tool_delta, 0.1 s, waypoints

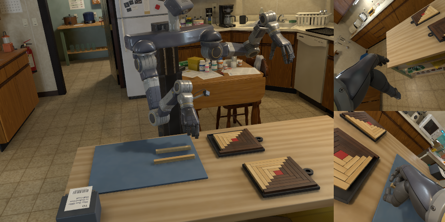R 78 645 1235, 5 100 0, 12 0 -99, 10, tips 18 29 106, 18 65 107, 7 43 74, -10 40 65, -21 39 60. L 567 412 1611, 0 100 0, -42 0 91, 96, tips 15 12 123, 21 -106 124, 4 -106 125, -13 -107 122, -28 -104 102. Base. Camera 696, -3 38 92, 100 8 0

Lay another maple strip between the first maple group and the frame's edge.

R417520506500500499501t500500500i500500500m500500500r500501501l500500500 L500500500500500500500 B500500501
